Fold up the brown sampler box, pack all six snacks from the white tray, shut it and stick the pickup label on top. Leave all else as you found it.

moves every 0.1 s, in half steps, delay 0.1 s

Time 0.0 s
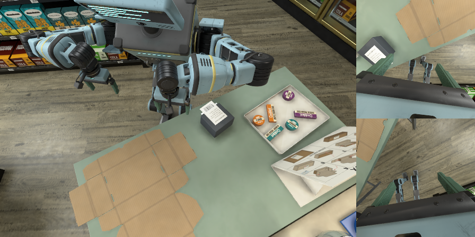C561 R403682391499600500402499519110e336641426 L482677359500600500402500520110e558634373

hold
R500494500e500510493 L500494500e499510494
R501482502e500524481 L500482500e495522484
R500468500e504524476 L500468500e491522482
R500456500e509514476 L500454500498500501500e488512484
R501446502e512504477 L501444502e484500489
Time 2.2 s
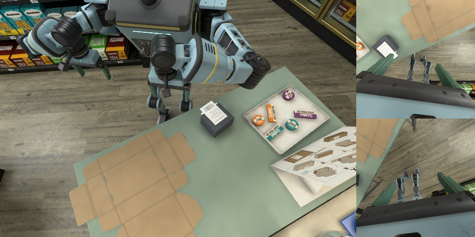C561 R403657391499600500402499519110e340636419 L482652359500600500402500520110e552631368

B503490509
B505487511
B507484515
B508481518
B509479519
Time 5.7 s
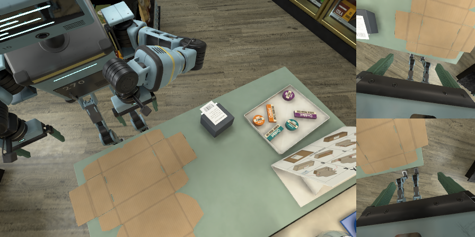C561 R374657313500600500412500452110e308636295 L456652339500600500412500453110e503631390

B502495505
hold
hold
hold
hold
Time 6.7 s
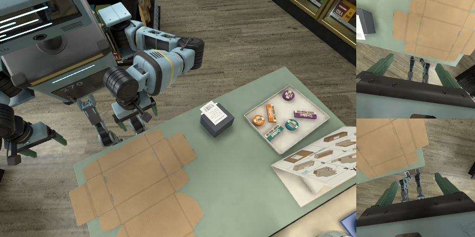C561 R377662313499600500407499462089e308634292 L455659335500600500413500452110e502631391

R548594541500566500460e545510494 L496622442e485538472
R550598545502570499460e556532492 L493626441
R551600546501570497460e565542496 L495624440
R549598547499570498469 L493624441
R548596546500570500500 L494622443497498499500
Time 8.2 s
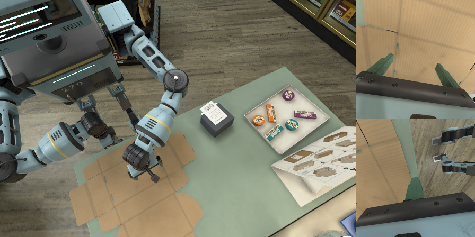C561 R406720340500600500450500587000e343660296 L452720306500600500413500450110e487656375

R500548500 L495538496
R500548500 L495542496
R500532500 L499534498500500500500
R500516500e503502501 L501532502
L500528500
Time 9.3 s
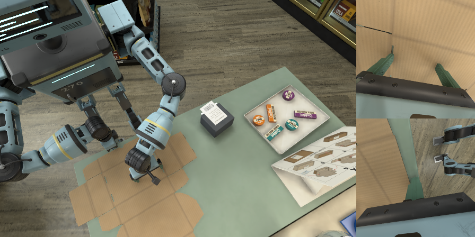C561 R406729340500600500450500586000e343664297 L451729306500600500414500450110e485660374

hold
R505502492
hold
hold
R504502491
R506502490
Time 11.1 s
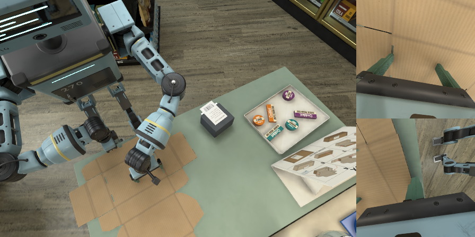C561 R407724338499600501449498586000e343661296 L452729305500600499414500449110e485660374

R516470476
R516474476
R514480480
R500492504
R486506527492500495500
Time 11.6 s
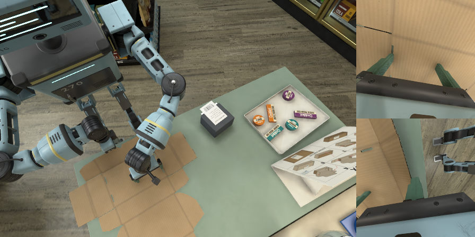C561 R409717334499600501449499586000e344657295 L452729305500600499414500449110e485660374

R485530525473500486500
R494546510451500473500
R502548496443500467500
R509538488446500467500
R510518485466500478500
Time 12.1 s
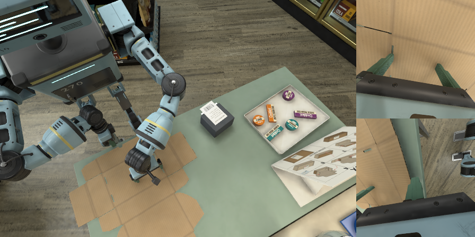C561 R407725339516594470453534581000e348661297 L452729305500600499414500449110e485660374

R510500482
R511482479
R515468475
R522464463
R528464453e490460487
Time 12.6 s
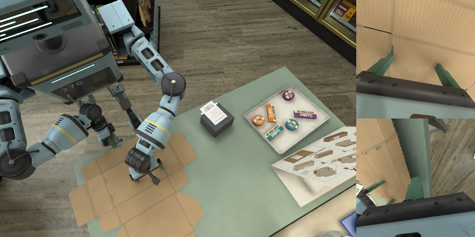C561 R409723336525587457456550575000e350660298 L452729305500600499414500449110e485660374

R530466445497500499500
R532470444496500498500
R532480441493502497500
R534488440492502495500
R533500438490500494500
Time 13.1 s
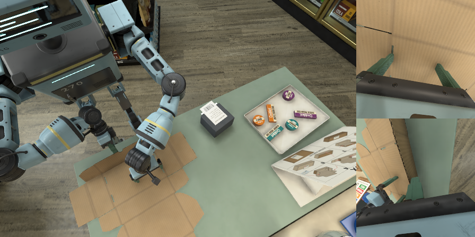C561 R415714325527585455457552573000e348652295 L452729305500600499414500449110e485660374

R532512441489500493500
R528522449490500494500
R523526456491500496500
R519528465
R514526473497502499500
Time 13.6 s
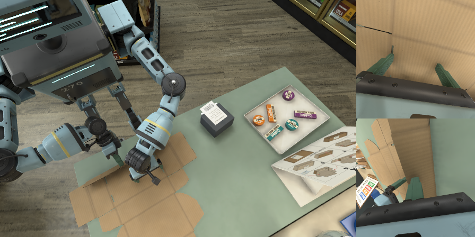C561 R423717312531579448460561568000e347653295 L452729305500600499414500449110e485660374

R508518481
R504510488
R496494505505498504500e498486497
R482478525511494510500e498474497
R467472546511482519500
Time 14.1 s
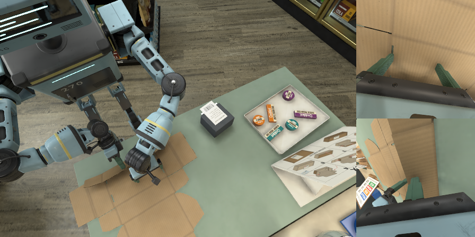C561 R423719311531579447459561568000e347653295 L452729305500600499414500449110e485660374

R452474557509468527500
R444490559505452536500
R439504550501438541500
R434512523498432539500
R431516494494428536500e452456487
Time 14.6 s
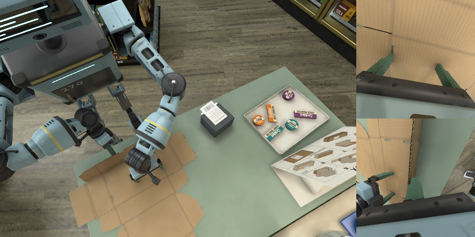C561 R410714326524589461424542550000e345644294 L452729305500600499414500449110e485660374

R430518472492426533500
R430518458491426531500
R430518453490428529500
R433516454491430528500
R441514460492438526500e427480499
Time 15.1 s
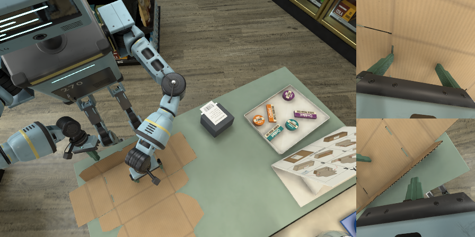C561 R391718319520593468402515484000e327634291 L452729305500600499414500449110e485660374

R454512467493452520500e436506501
R474510480496472512500e461510500
Re488506500
hold
hold
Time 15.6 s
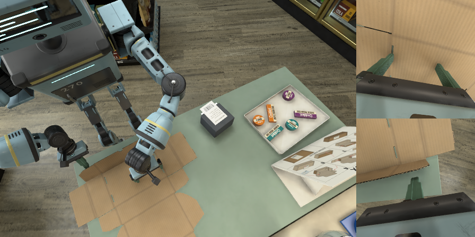C561 R380721313518594470414500449000e314633291 L452729305500600499414500449110e485660374

hold
hold
hold
R503502493
hold
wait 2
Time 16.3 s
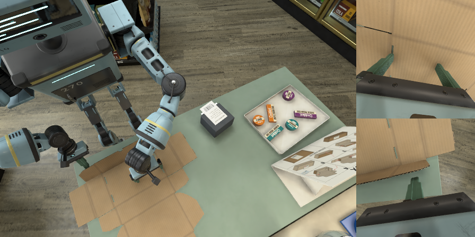C561 R381721312517594470414500449000e314633291 L452729305500600499414500449110e485660374

R515502514504526488500
R530502531509554476500
R538504545512570469500
R542502547513578464500e544562499
R543502549512582462500e552566501
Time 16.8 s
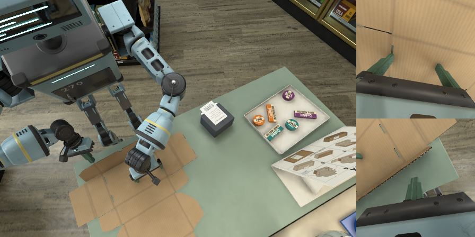C561 R387721320522592468402519489000e319641290 L452729305500600499414500449110e485660374

R543502549512582462500e559574509
R543502549514584461500e564580518
R544500546512582462500
R549504536511574468500
R556510520511562472500e567534525
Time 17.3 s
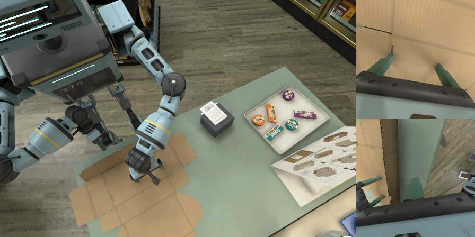C561 R398720334526588460435547560000e336661294 L452729305500600499414500449110e485660374

R556514497506536483500e550500514
R551510476
R538492466
R529472462
R525466460499500498500
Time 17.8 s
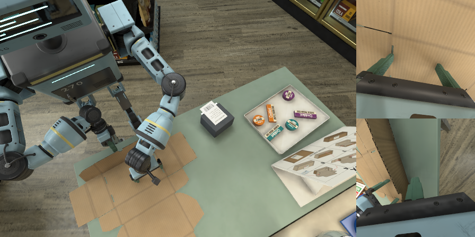C561 R411720331525586457456550574000e346664298 L452729305500600499414500449110e485660374

R527470456498500497500
R529478450495500496500
R529488448492500495500
R531500447490500494500
R531510447490500494500
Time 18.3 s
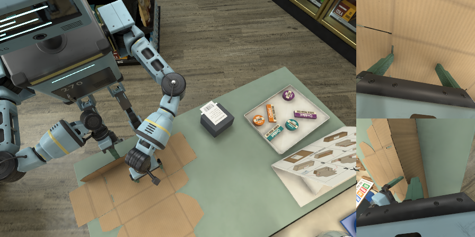C561 R418714319528584453457555572000e344658295 L452729305500600499414500449110e485660374

R528520453490500494500
R522528459490500494500
R517530469
R512526477
R509518483
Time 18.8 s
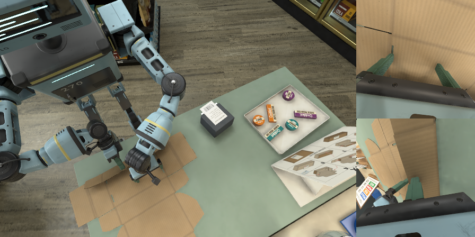C561 R424719310532579447460562568000e344660296 L452729305500600499414500449110e485660374

R506514487
R496498505505498504500
R484480524511494510500e500478496
R467474546511482519500e495466491
R452476559509468527500
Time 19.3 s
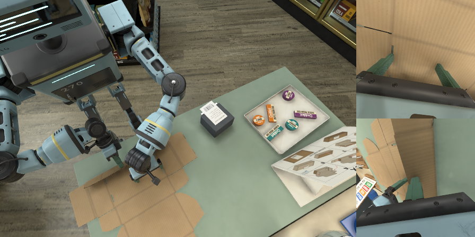C561 R421716313529582452454557569000e344658295 L452729305500600499414500449110e485660374

R441490561504450535500
R437506551500438539500
R432514527496432540500e468476489
R431516497494428536500e445476486
R430518472492426533500
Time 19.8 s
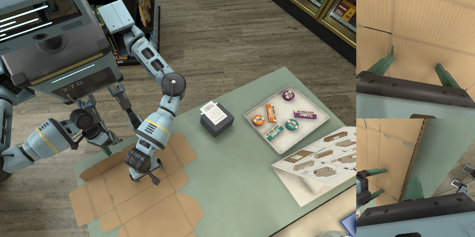C561 R404715325522591464411534532000e339650293 L452729305500600499414500449110e485660374

R430518458491426531500
R430518453490426529500
R431518455491430528500
R441514460491440524500e437464503
R454512467492450519500
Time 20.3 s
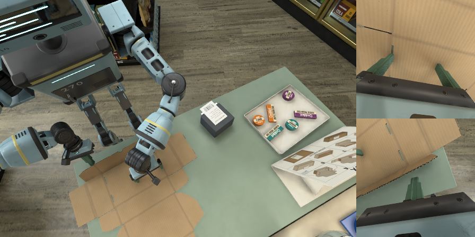C561 R385720314519593470407508465000e318640290 L452729305500600499414500449110e485660374

R476508479496472512500
R495504491499492505500
hold
hold
R501502497
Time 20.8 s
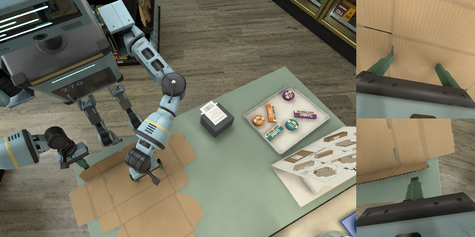C561 R381721311518594470414500449000e312636291 L452729305500600499414500449110e485660374

hold
R504502500502504499500
R515500510504522491500
R524496521508542481500
R535496531510556473500
R540494536510566471500e540542497
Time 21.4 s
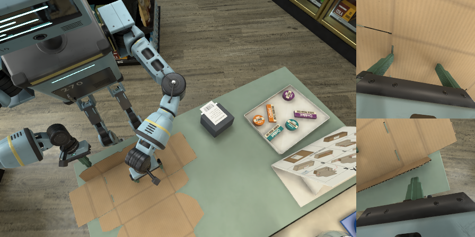C561 R384720315520593470405510469000e313639291 L452729305500600499414500449110e485660374

R541494538512570469500e549544501
R541494538511572468500e550550502
R540496536511572468500e553556508
R540494536511572468500e556558511
R540494536511570468500e559558516
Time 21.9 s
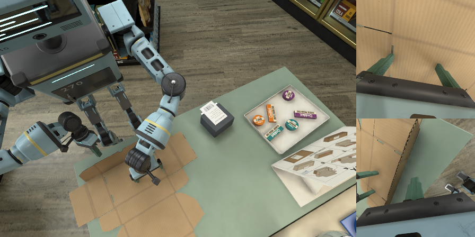C561 R395718326525589463415539535000e326653291 L452729305500600499414500449110e485660374

R541496534511568468500e560558522
R548500518510558473500e559540521
R555506502508542481500e558508514
R553510487504522491500e540492509
R546508475e521490504
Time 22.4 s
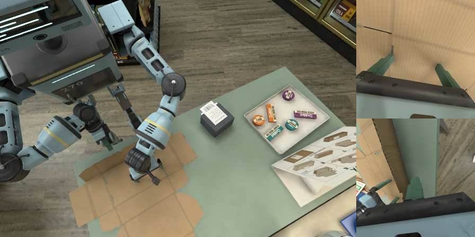C561 R408717332526587457454550574000e343664296 L452729305500600499414500449110e485660374

R535494465499500498500
R528480458496500498500
R528480453495500496500
R530488449492500495500
R531498447490500494500
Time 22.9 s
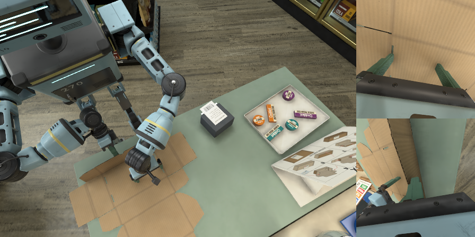C561 R416715322527585454457553573000e345660296 L452729305500600499414500449110e485660374

R531510447489500493500
R527520451489500493500
R522528459492500495500
R518528468496500498500
R513526478
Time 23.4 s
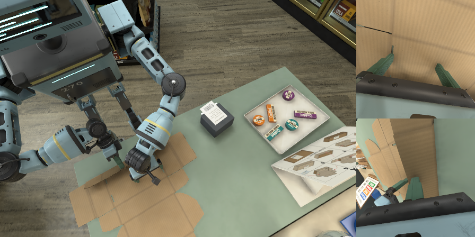C561 R423718310531579448460561568000e344660296 L452729305500600499414500449110e485660374

R509518483
R506514490
R496498505505498504500
R485480525508494509500
R467474546511482519500e496468493
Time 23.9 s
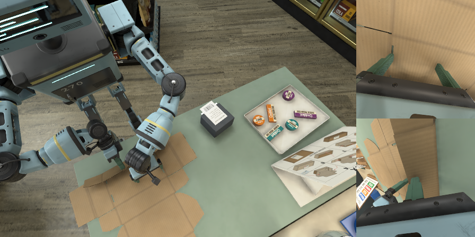C561 R423718311530580449458559569000e344661296 L452729305500600499414500449110e485660374

R452476559509468527500
R441490561504450535500
R435506555501438541500
R432514527497430541500e468476489
R431518497494428536500e444476484
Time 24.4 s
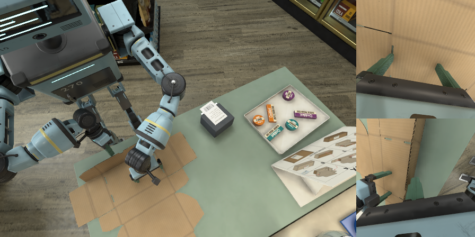C561 R408714325523590463419539544000e342652294 L452729305500600499414500449110e485660374

R428518473492426533500
R429518459491426531500
R429518452490426529500
R433518454491430528500
R441516460491438524500e434462502
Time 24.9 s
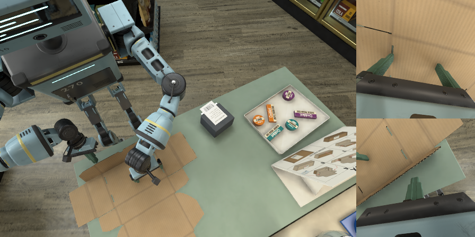C561 R389719317520593469404512476000e322643290 L452729305500600499414500449110e485660374

R454512469493450520500e451468504
R475508482497474511500
R493504492500492504500
hold
hold
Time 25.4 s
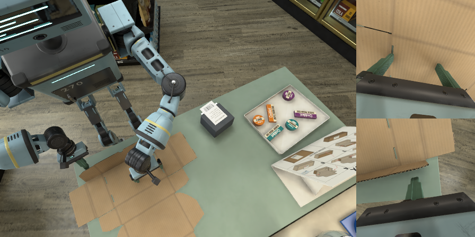C561 R380721312518594471414500449000e311637291 L452729305500600499414500449110e485660374

R502502496
hold
R502502492
R505502469
R510502443
R520502437500500500500
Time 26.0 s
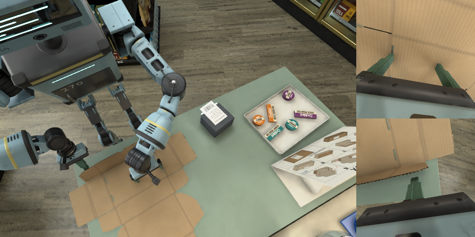C561 R381721309518594471414500449000e310637291 L452729305500600499414500449110e485660374

R531502439501500502500
R550502447509500507500
R566502458518500510500
R575502478524500513500e580490497
R575504501528500516500
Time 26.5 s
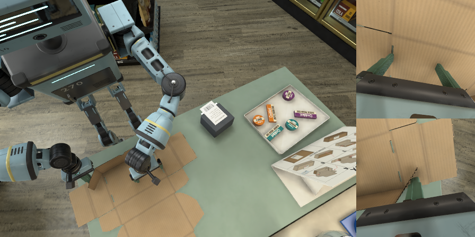C561 R391721295513597478414500449000e316635291 L452729305500600499414500449110e485660374

R567510518528500516500
R553518531525500515500
R540522539515500510500
R527524545
R516522542
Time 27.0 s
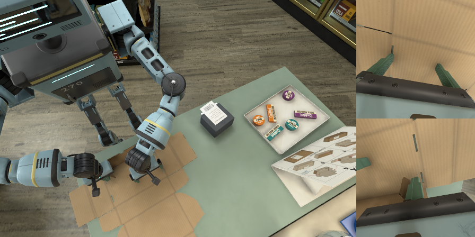C561 R407724301500600500414500449000e337639292 L452729305500600500414500449110e485660374

R506520534
R503512517
R504506500
R515502470
R524502443
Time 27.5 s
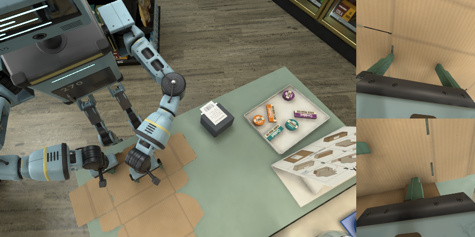C561 R409727308500600499414500449000e341641293 L452729305500600499414500449110e485660374

R529500424e514504503
R522498412e511504503
R499492401e492504498
R475490392e474500495
R462490383
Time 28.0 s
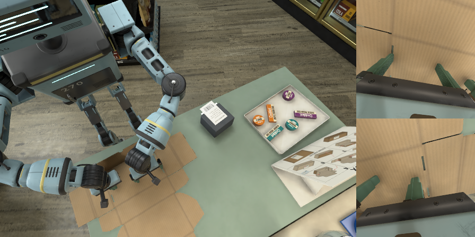C561 R414726288500600500414500449000e343642293 L452729305500600499414500449110e485660374

R460492382
R458494383
R462498390
R473516423
R487534459
